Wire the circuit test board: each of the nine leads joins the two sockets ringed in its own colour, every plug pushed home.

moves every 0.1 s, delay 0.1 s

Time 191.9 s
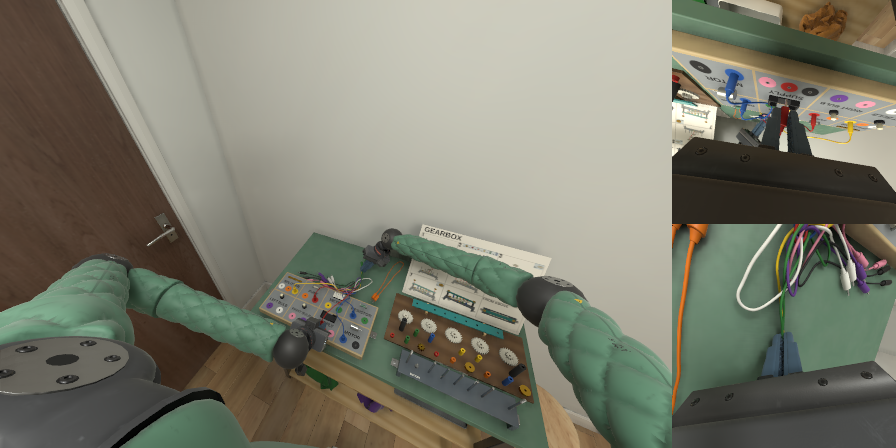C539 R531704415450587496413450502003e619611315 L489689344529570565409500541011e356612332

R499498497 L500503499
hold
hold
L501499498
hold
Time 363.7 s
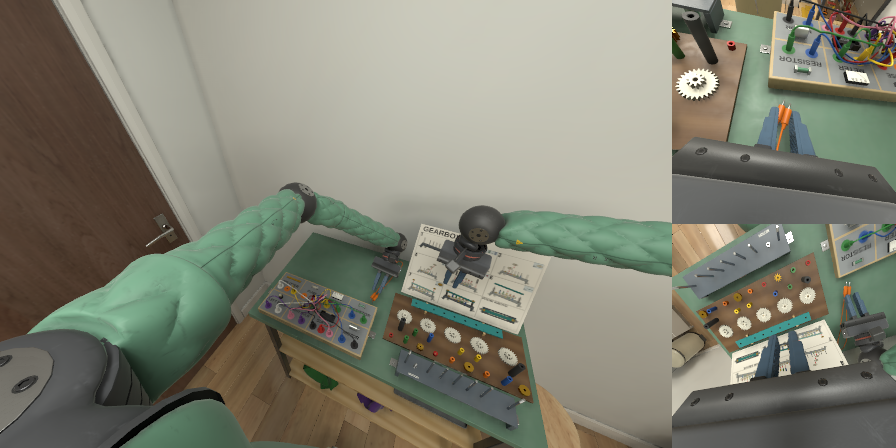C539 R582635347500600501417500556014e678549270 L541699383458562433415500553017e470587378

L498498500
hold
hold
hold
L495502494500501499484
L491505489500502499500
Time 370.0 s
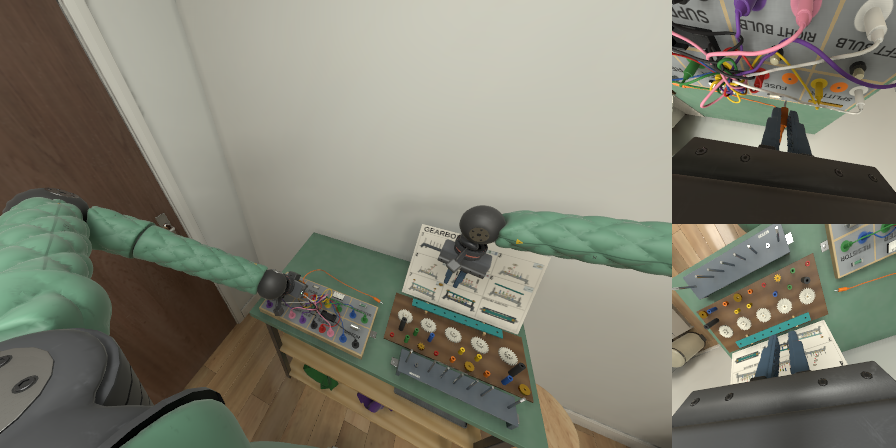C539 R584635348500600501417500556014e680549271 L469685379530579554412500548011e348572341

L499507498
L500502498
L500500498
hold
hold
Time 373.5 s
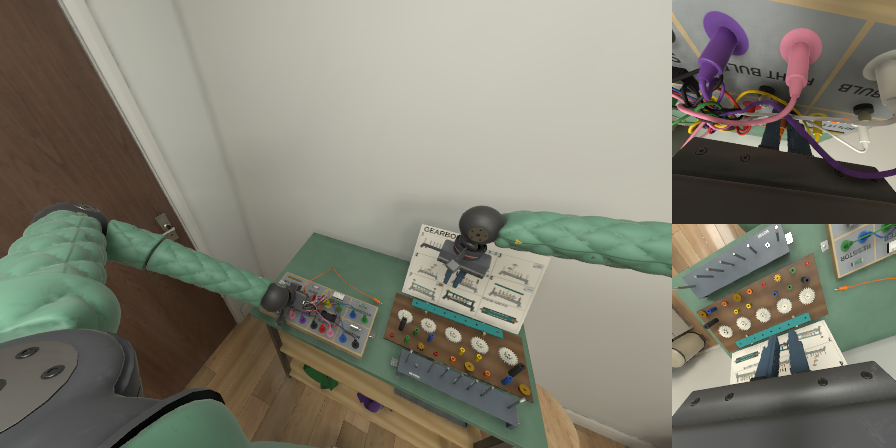C539 R584635348500600501417500556014e679549271 L469698379529578555412499548011e351580343

hold
hold
hold
hold
hold
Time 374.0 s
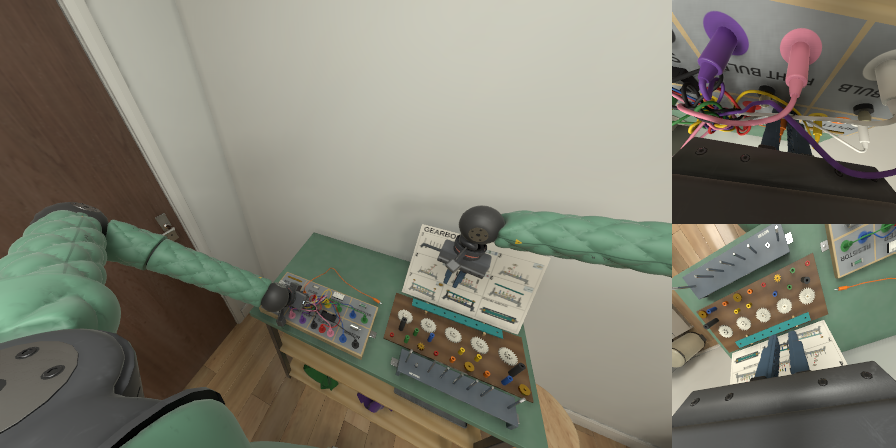C539 R584635348500600501417500556014e679549271 L469698379529578555412499548011e351580343

hold
hold
L502502498
L501500498499501500510e505498506
L501499498499501500505
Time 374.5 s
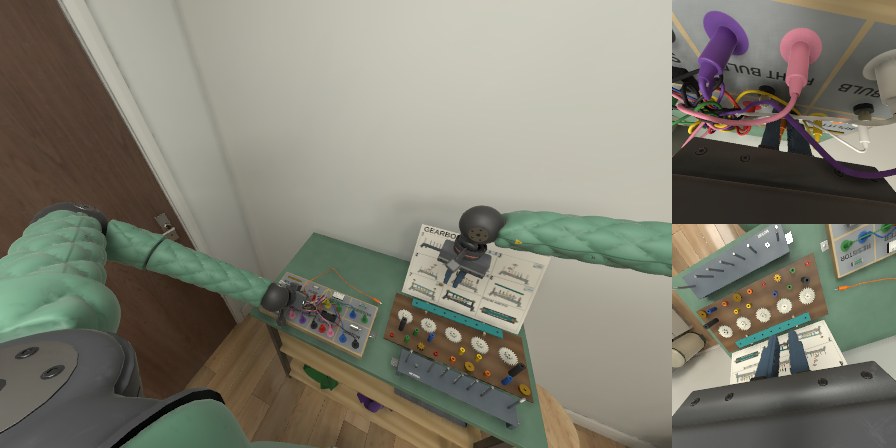C539 R584635348500600500417500556014e679549271 L469697379530578555412499548011e351580343

hold
hold
hold
hold
L500497498
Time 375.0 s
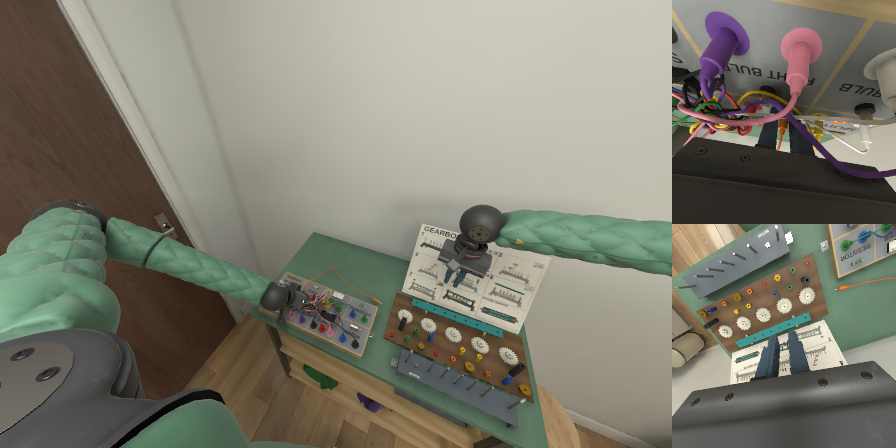C539 R583635348500600501417500556014e679549271 L469697378530579554413500549016e351579343

L498487495
L497474491499499500500
L500461490492494498500
L506454492484490497500e496473501
L517455496479487496500e509474513
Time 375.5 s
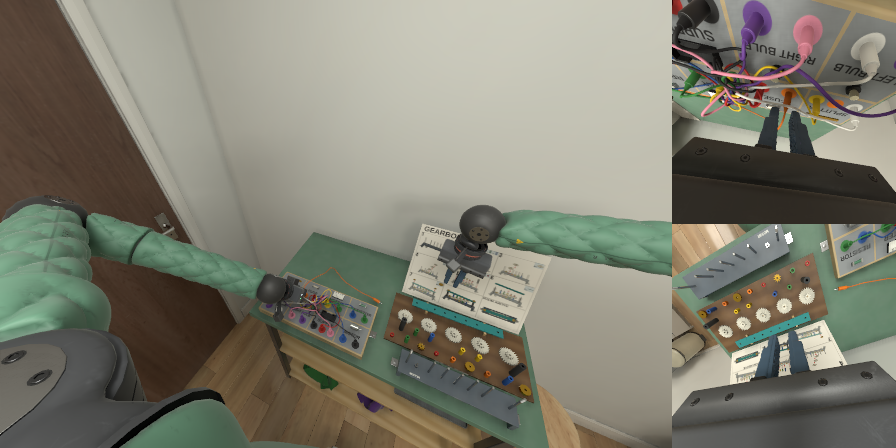C539 R584635348500600501417500556014e679549271 L468685375528582549410506543016e346574339

L529459499476485496500
L540467501474484496500
L547475502474483496500
L551482502473483495500e545494539
L553487501473483495500e548497538
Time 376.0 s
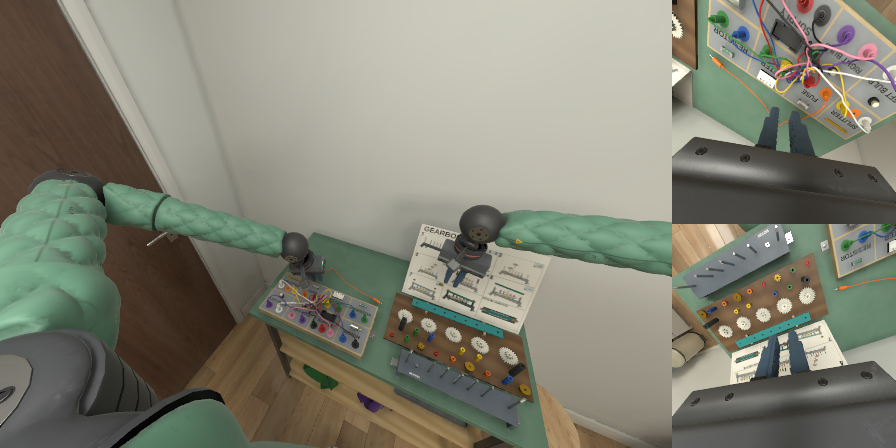C539 R583635348500600500417500556014e679549271 L490667376527596511404526503016e360563354

L553492500474484495500e548504534
L553497499474484495500e547511530
L553501500474483495500e546519526
L554505501473482495500e547526523
L551513501473483495500e543532518
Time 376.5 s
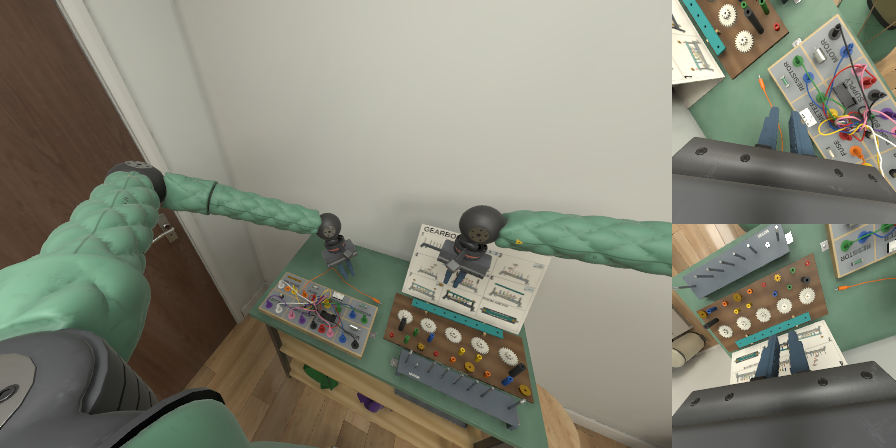C539 R583635348500600501417500556014e679549270 L516666377536591477411526463016e378567366

L547519501474483494500
L541529501474483494500
L531537501476484495500
L520544500479486496500
L510547499484489497500e520550491
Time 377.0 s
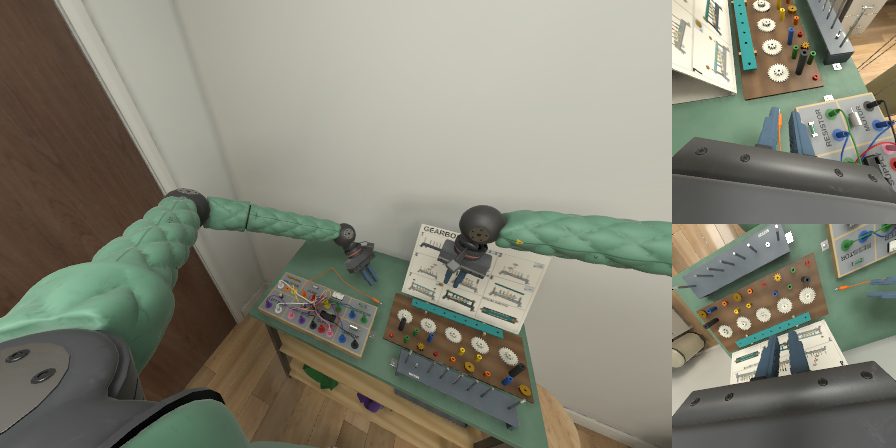C539 R583635347500600501417500556014e678549270 L538681379555569452430507429016e396588371

L503543498492494498500e517539492
L500533498498498499500e515526495
L498519499
hold
hold
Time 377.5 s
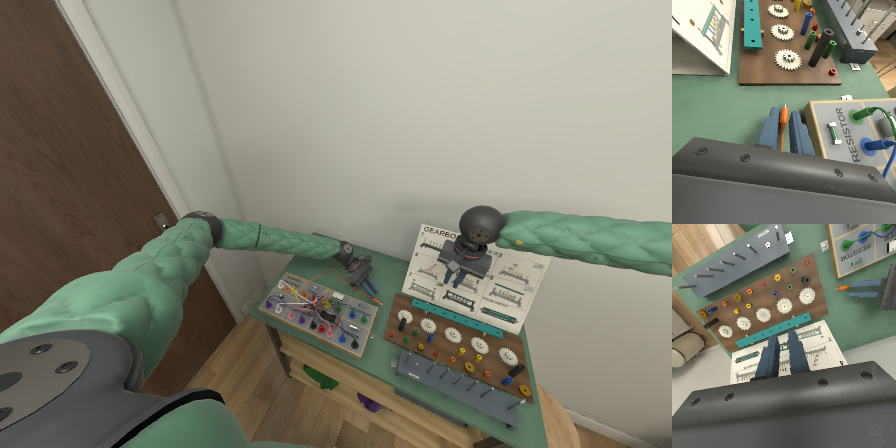C539 R583635347500600501417500556014e678549270 L540698379560562449435500424016e402604367

L500499498
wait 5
L499498499
hold
L499499499
hold
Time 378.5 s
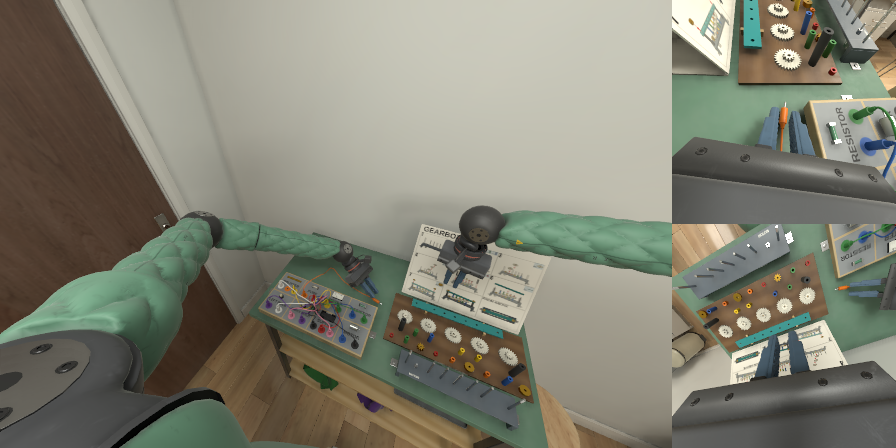C539 R583635347500600501417500556014e678549270 L540699379560562449435500424016e401604367

hold
L502502497500498500500
L503506494500497500500
L503509493500497500500
L503510494
L502509496
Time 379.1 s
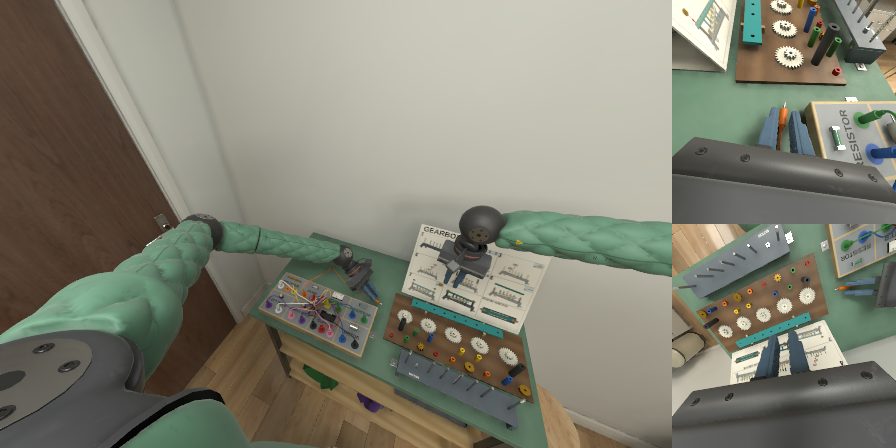C539 R583635347500600501417500556014e678549270 L541702377562562451438500421016e401606367

L501507498
hold
L500500498
L500500499500500500484
hold
hold
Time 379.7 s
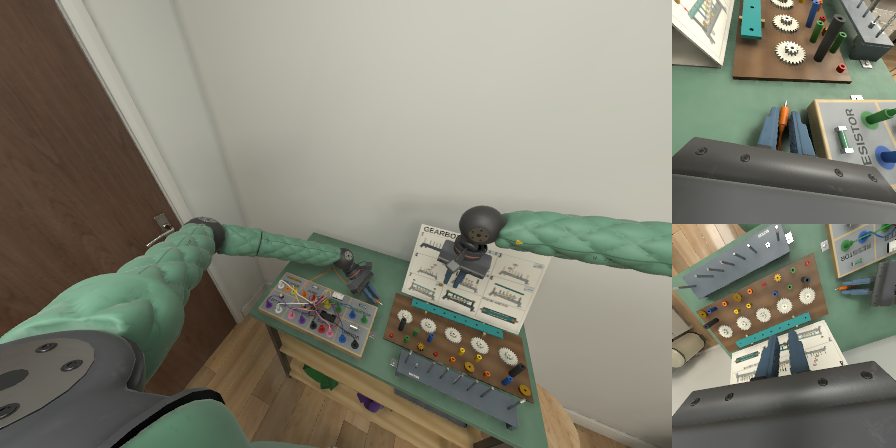C539 R583635347500600501417500556014e679549270 L542705376562561451438500421016e403608366

hold
L500500499
hold
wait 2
L497486501501501501500
L493472504503503503500e499480509
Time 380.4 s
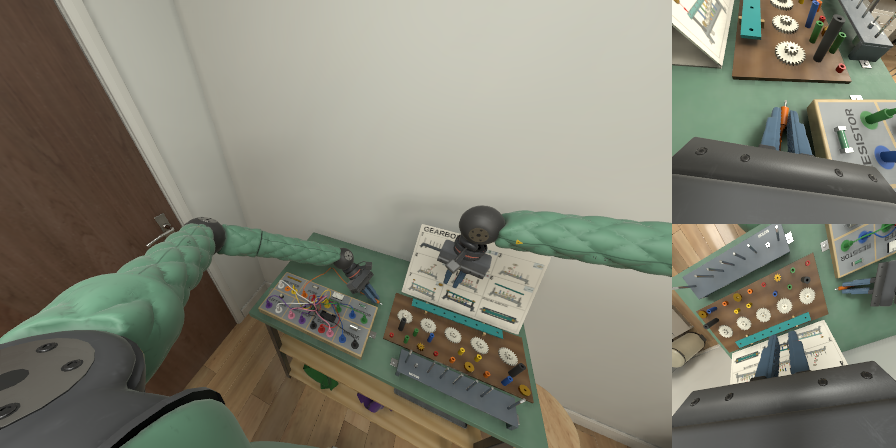C539 R583635348500600501417500556014e678549270 L541704376562561451438500421011e403609366

L485460509506506507500e499462515
L479456511510510511500e502451518
L474459513515513515500e505445518
L472465513519515518500e511443518
L469469514521516518500
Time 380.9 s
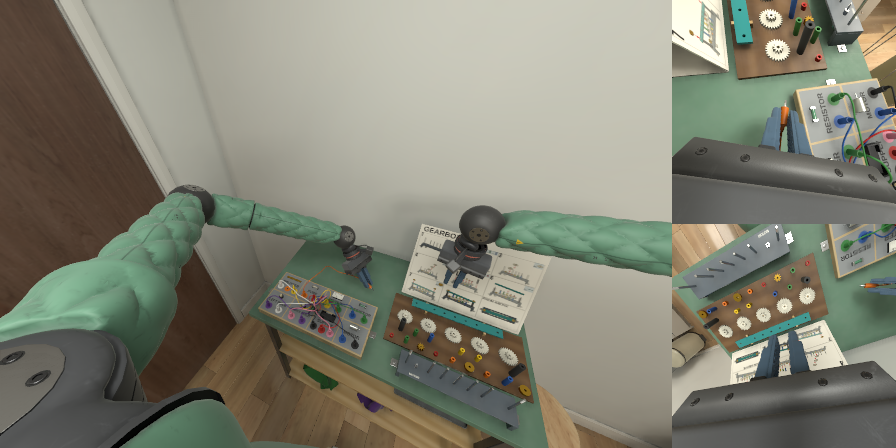C539 R583635347500600501417500556014e679549270 L531684382541580456426501432011e399586373

L465472515522517517500
L462476516523517516500
L461482515523517514500e501464503
L459485515525518512500e496467500
L458487514525519510500e491472497
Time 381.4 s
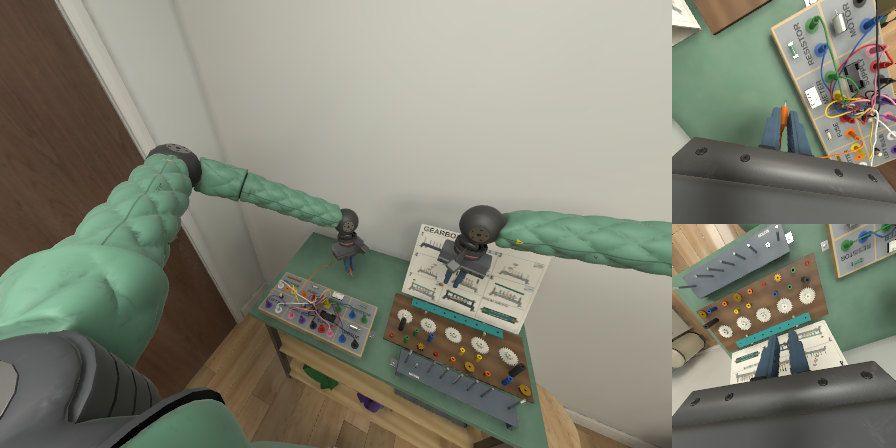C539 R583635347500600501417500556014e678549270 L511672391507599488409501459011e398560376

L457489512524519508500e483483493
Re498504504 L453491511524519507500e466502485
L450493508523519504500e454512478
Re497502505 L448495505521520502500e444518469
L446496502520520500500e438516461
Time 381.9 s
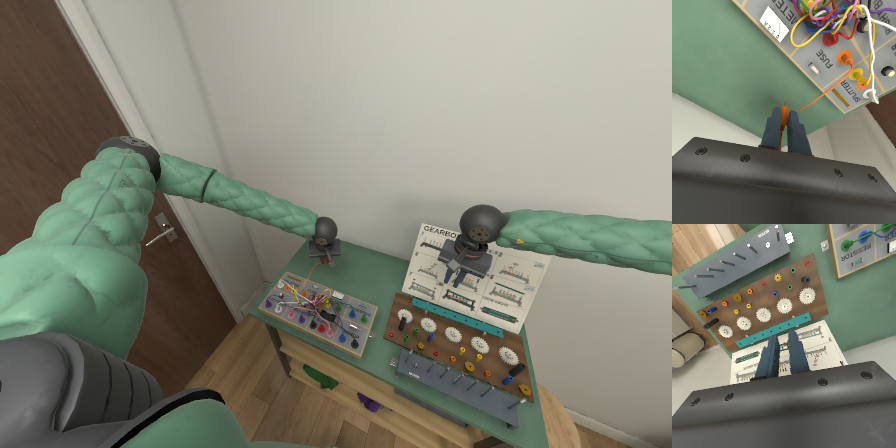C539 R583635347500600501417500556014e678549270 L487667397499595531400501494011e380553368

L446499497518520499500e439512456
L450499491516519498500e445506454
L452505485513518498500
L457510479510516498500
L461517475506512498500
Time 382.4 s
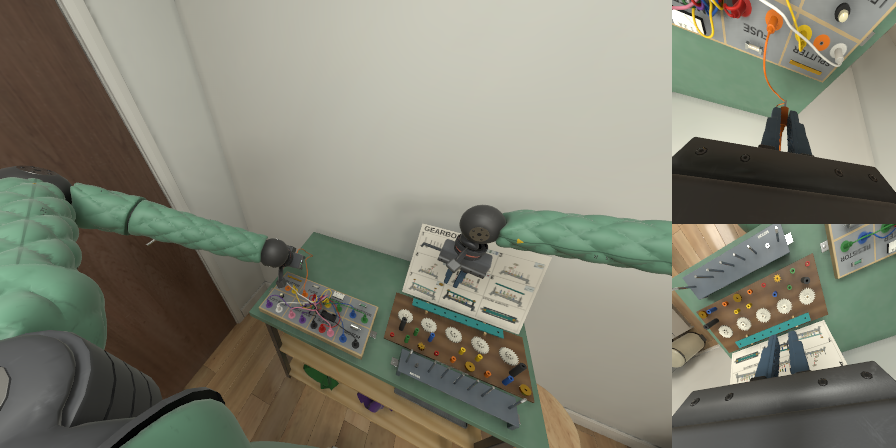C539 R584634348500600501417500556014e679548271 L460668393517582555405500530011e347559342

L470527473504508498500
L480535475502505499500
L489537484
L497533493500501500500e508517509
L502523498e510517510
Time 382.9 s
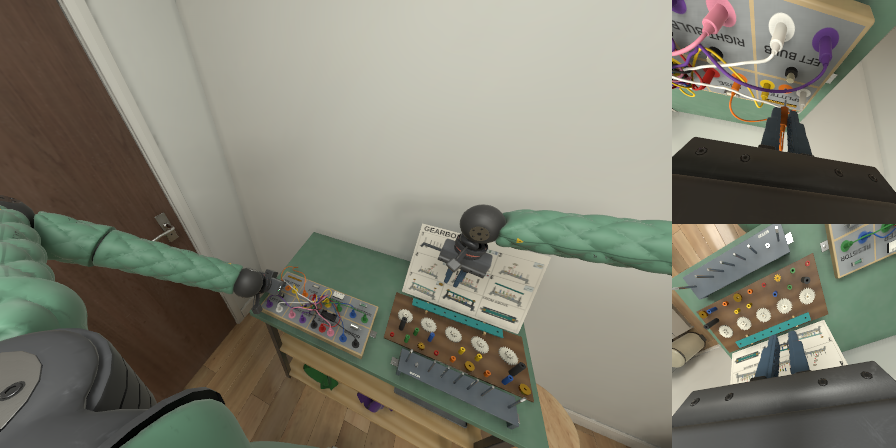C539 R584635348500600500417500556014e680549271 L448687382525579556409500541011e336567328

L503514500e510513510
L504505505
L504501507
L504499508
L504498507
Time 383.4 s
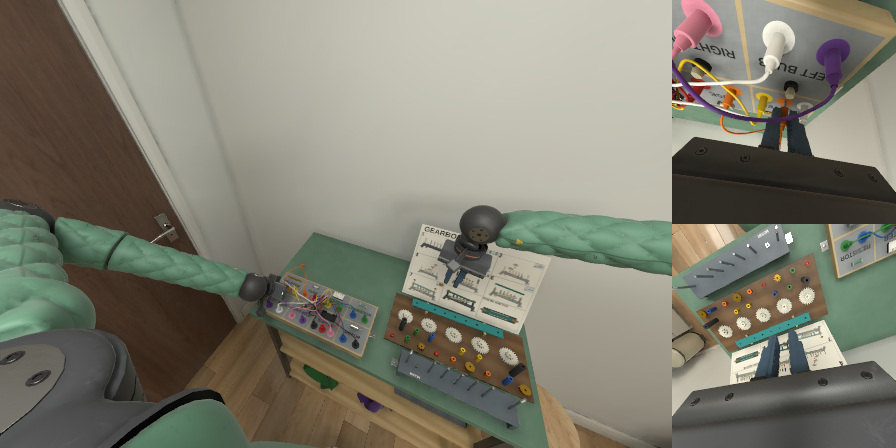C539 R584635348500600501417500556014e679548271 L449692385525579556409500541011e338571330

L503498505
L502498502
hold
hold
hold
hold
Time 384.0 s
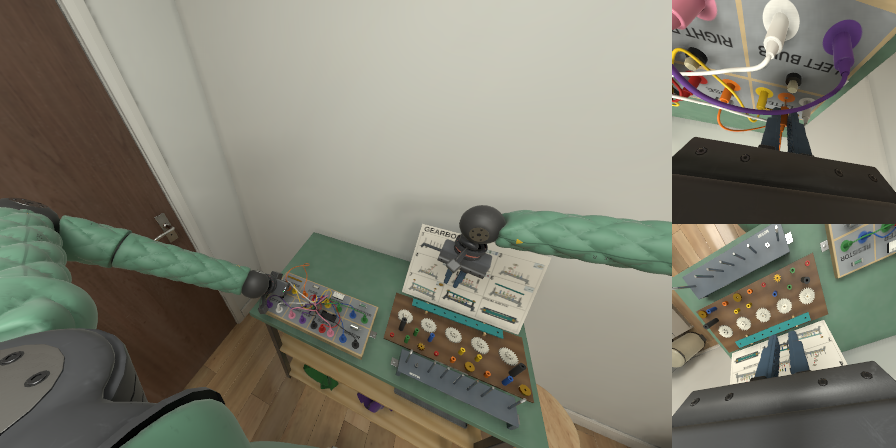C539 R584635348500600501417500556014e679548271 L450692387525579556409500541011e339571331

hold
hold
hold
L502499499
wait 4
L500500499
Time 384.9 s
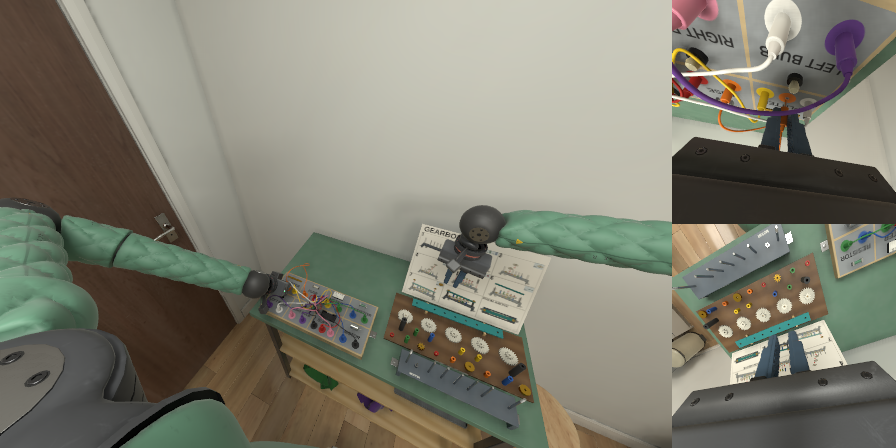C539 R584635348500600501417500556014e679548271 L451692387525579556409500541011e340571332

L500503499
L501505499
L501507499
L501509498
L501510498
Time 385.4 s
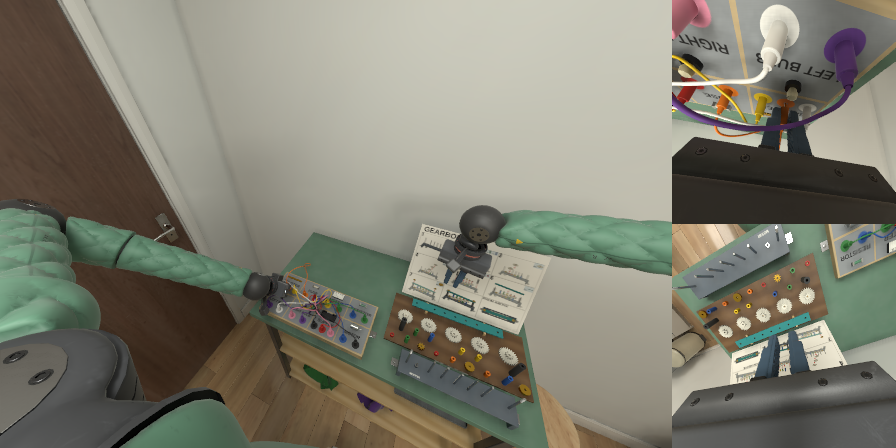C539 R584635348500600501417500556014e679549271 L450695387525579557409500541011e341572333

L501510498
L501510498
hold
L501506498
hold
hold
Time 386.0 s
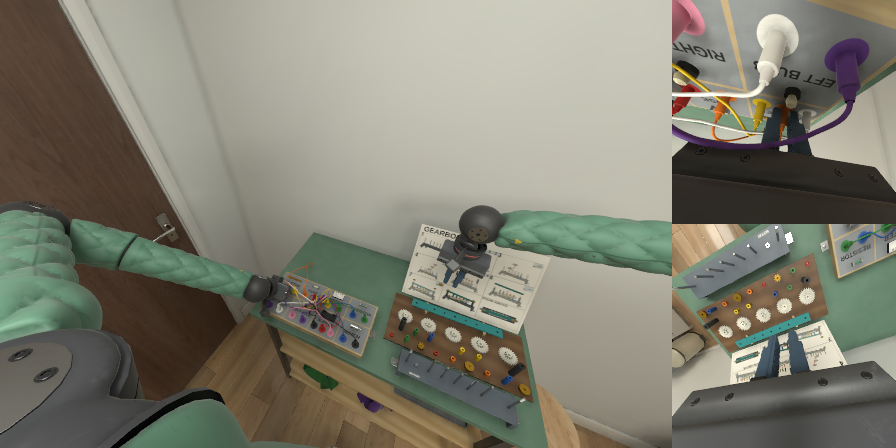C539 R584635349500600501417500556014e679549272 L450697388526578558409500541011e341574334

L501507498
L501508498
hold
hold
L500504498
L500500498498500501510
L500499498498500501505
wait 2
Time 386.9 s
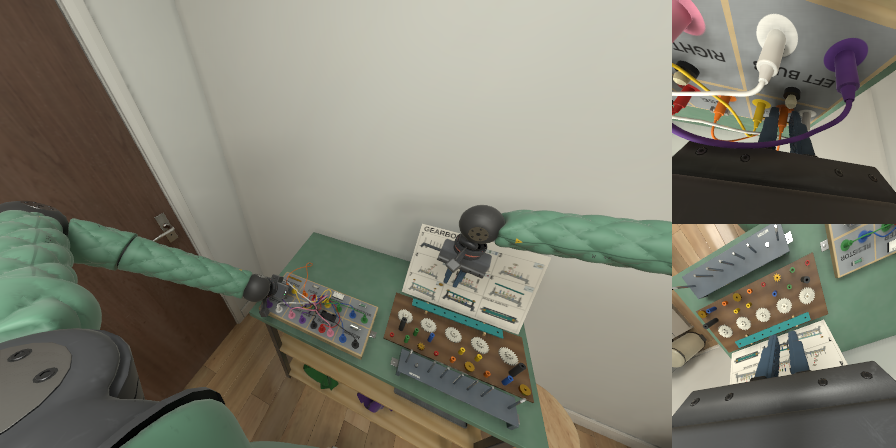C539 R584635348500600500417500556014e679548271 L450697387525579556409500541016e341573333

L500495497
L499487493498500501500
L497478490496500502500e496486498
L496468491491500504500e494484494
L497459494487500507500e492484492
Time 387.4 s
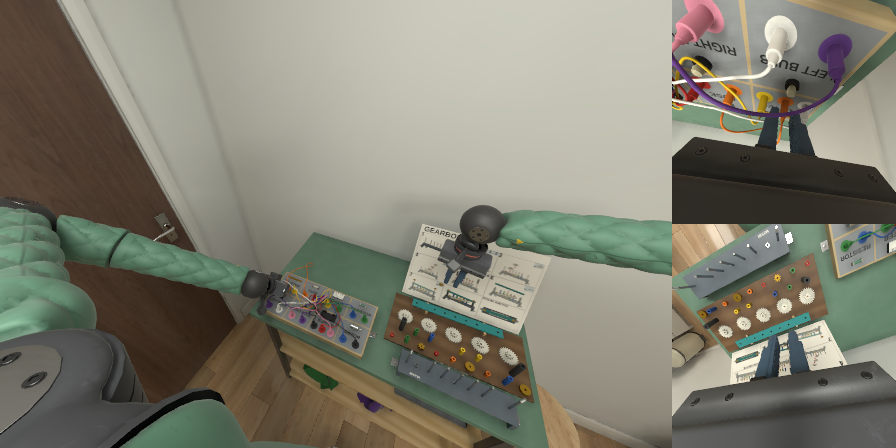C539 R584635348500600501417500556014e679548271 L449690384523582552409500541016e339570331

L499455496485500507500e496482497
L502456499484500507540e502483505
L504457504484500508540
L506456508484500507540
L508459513484500507540
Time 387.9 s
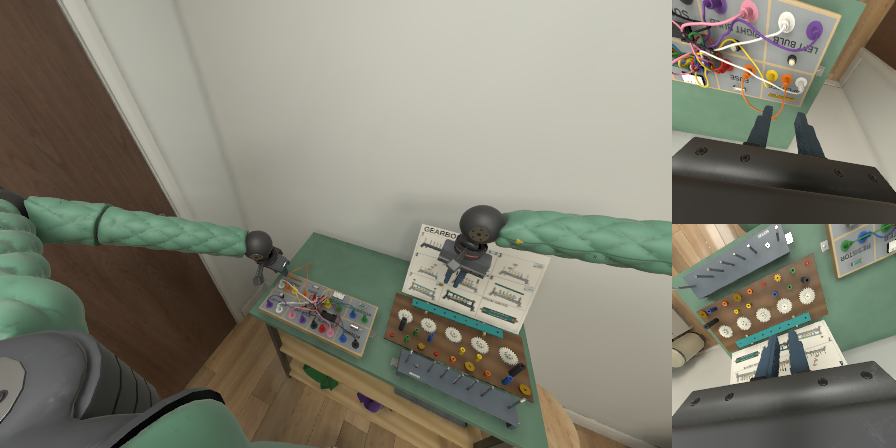C539 R584635348500600501417500556014e679548271 L450667385512596527409500541043e336561328

L509462518484500508540
L513469524484500508540e532486540
L516476529485500507534e540485543
L515485528487500506500
L512492522490500505500
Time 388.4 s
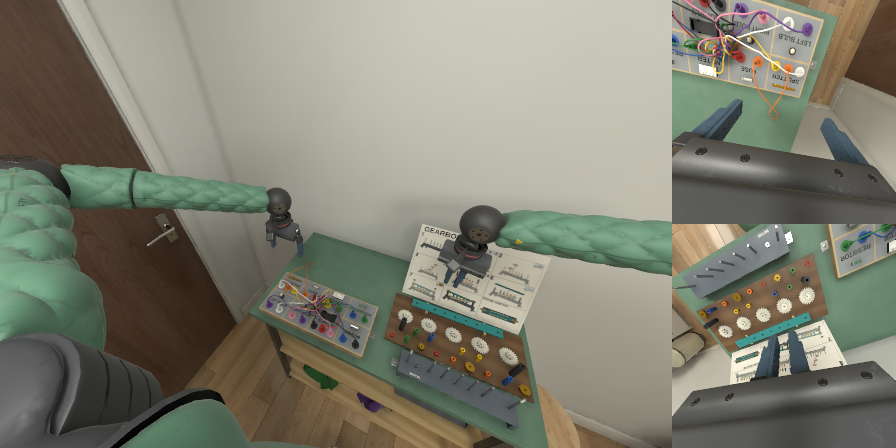C539 R584635348500600500417500556014e679548271 L455651398499600498409500541110e348553342

L506496511
hold
L499498497
L500498497500500500500
hold
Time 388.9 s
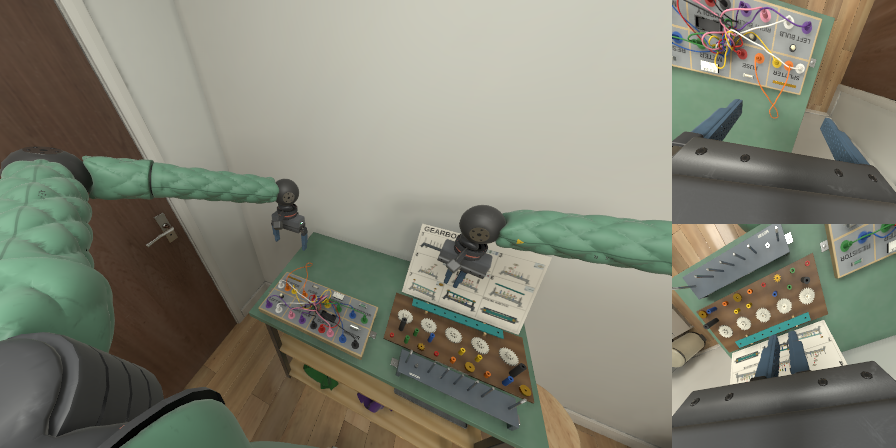C539 R583635347500600501417500556014e679548270 L457650402496600491409500541110e354552349

hold
hold
hold
hold
hold
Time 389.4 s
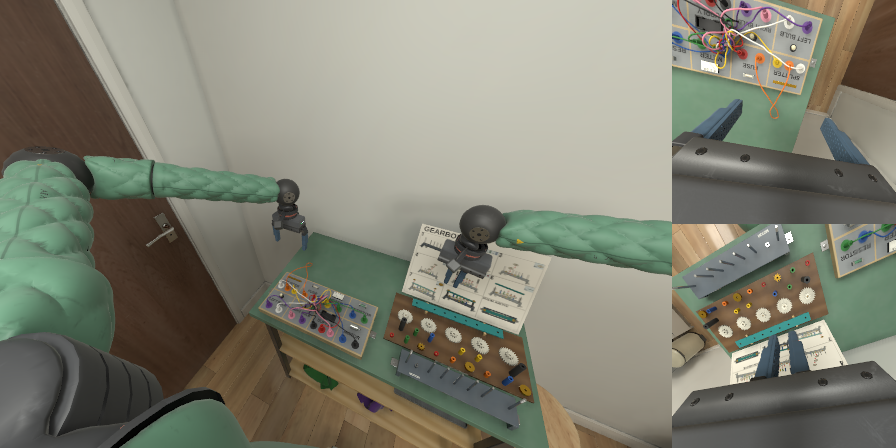C539 R583635348500600500417500556014e679548270 L457650402496599491409500541110e354552349

hold
hold
L501498499
hold
hold
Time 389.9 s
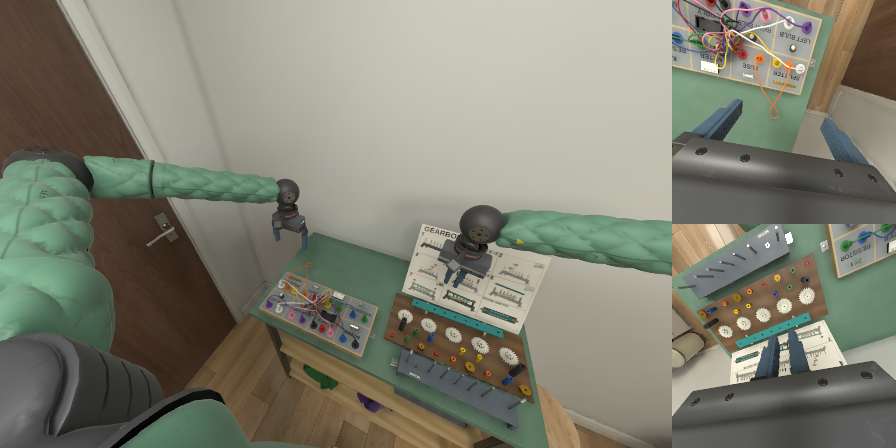C539 R583635348500600501417500556014e679548270 L457650402496599491409500541110e355552349

hold
hold
hold
hold
hold
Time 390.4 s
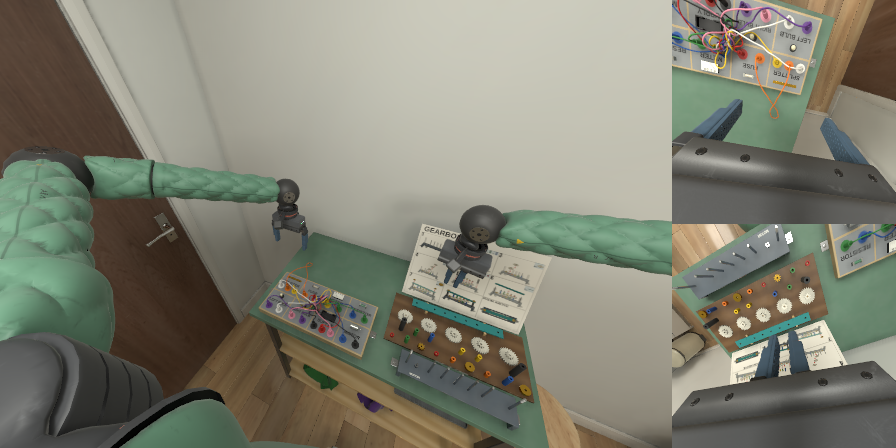C539 R583635348500600500417500556014e679548270 L457650402496599491409500541110e354552349

done
